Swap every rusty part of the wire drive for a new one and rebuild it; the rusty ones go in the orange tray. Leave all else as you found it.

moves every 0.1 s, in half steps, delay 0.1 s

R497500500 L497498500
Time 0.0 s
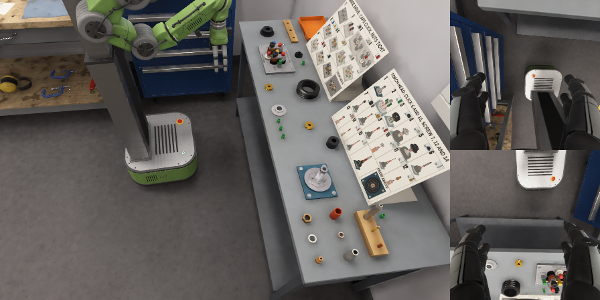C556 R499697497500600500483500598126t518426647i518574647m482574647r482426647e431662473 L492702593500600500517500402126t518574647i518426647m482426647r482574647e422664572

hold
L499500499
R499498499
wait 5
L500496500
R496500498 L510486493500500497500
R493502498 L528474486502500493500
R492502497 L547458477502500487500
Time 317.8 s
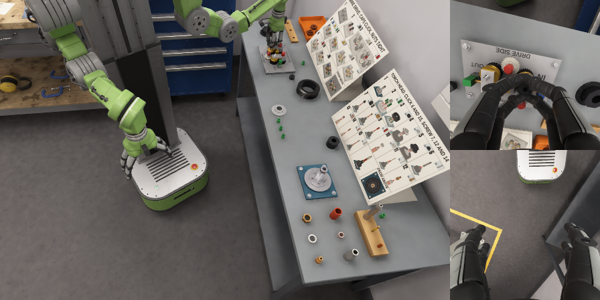C556 R444697369500600500583500556126t518426647i518574647m482574647r482426647e397656425 L566723559500600500481500598000t519502645i518495646m482498645r482505646e504673515

L497498500500620500500
L497498500500620500500
L497498500500620500500
L497498500501618499500t499491495i500517491m500514492r500483491
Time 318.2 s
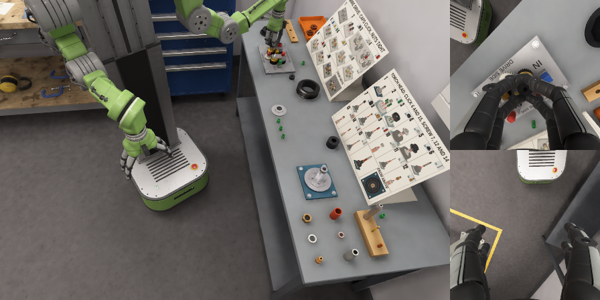C556 R444697369500600500583500556126t518426647i518574647m482574647r482426647e397656425 L566723559500600500564500577000t519502645i518495646m482498645r482505646e504674516

L497498500501618499500t499500499i500507496m500504497r500493496
L497498500500594500500t499509501i500495500m500492501r500504500
L499498499500548500500t499512502i500490501m500488502r500509501
L499496499500486500500t499513501i500488501m500487502r500510501e500504500
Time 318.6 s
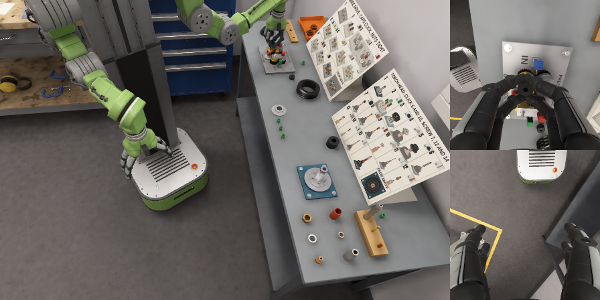C556 R444697369500600500583500556126t518426647i518574647m482574647r482426647e397656425 L566723559500600500599500514000t519505645i518495645m482496645r482506645e505676516

L497494500500428500500t500510501i500490501m500489502r500509501
L497492500500392500500t500504500i500496500m500496500r500503500
L497494500500382500500t500499500i500501500m500499500
L499496501500382500500i500502500m500502500r500499500
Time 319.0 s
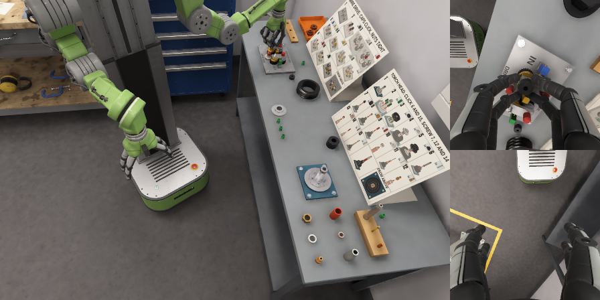C556 R444697369500600500583500556126t518426647i518574647m482574647r482426647e397656425 L566722559500600500577500563017t518517647i518484647m482484647r482515646e505676516

L499498501500380500500e499494499
L497498500500380500500t500499500m500501500
L497500500500380500500
L497498500500380500500
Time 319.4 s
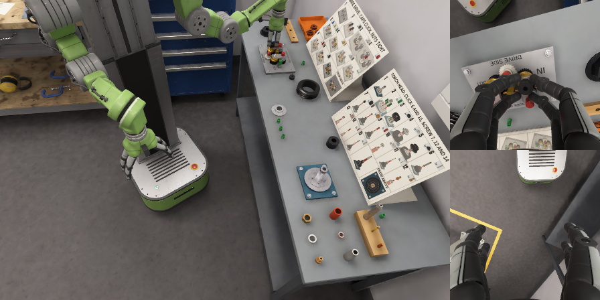C556 R444697369500600500583500556126t518426647i518574647m482574647r482426647e397656425 L566722559500600500501500600013t518514646i518486647m482486647r482514646e504674516

L497498500500380500500
L497498500500380500500e500492500
L500498500500382500500
L500498500500382500500
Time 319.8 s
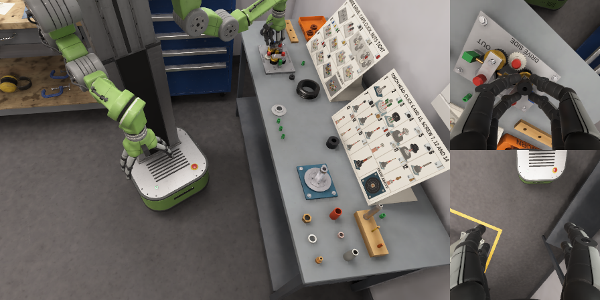C556 R444697369500600500583500556126t518426647i518574647m482574647r482426647e397656425 L566722559500600500424500565012t518514646i518486647m482486647r482514646e504671515

L497498500500380500500
L497498500501380499500
L497498500501380499500e497492500
L497498500499382499500
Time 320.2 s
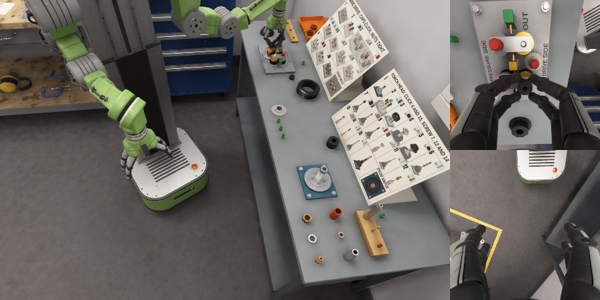C556 R444697369500600500583500556126t518426647i518574647m482574647r482426647e397656425 L566722559500600500402500482012t518514646i518486647m482486647r482514646e504668515

L499498501499382499500
L499498501500380500500
L497500500500380500500e499488499
L497500500500380500500
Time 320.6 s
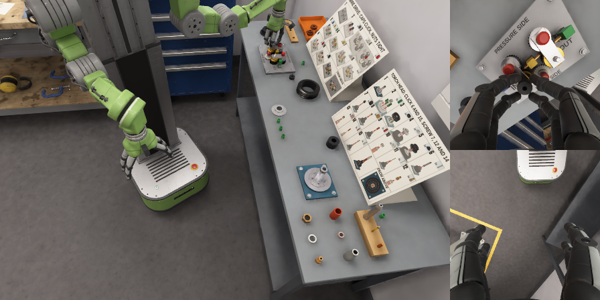C556 R444697369500600500583500556126t518426647i518574647m482574647r482426647e397656425 L566722559500600500450500413012t518514646i518486647m482486647r482514646e504665515

L497500500500380500500
L497500500500380500500
L497502500500382500500e499490499
L497502500500382500500t500496500i500505500m500505500r500495500
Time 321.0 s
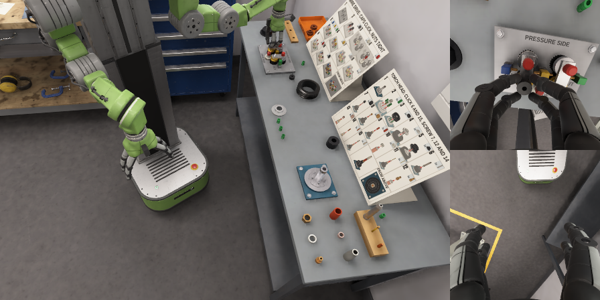C556 R444697369500600500583500556126t518426647i518574647m482574647r482426647e397656425 L566722559500600500535500406012t518514646i518486647m482486647r482514646e503662515

L497500500500380500500
L497498500500406500500t500496500i500505500m500505500r500495500
L499498501500454500500t500501500i500505500m500506500r500495500
Li500505500m500505500r500495500
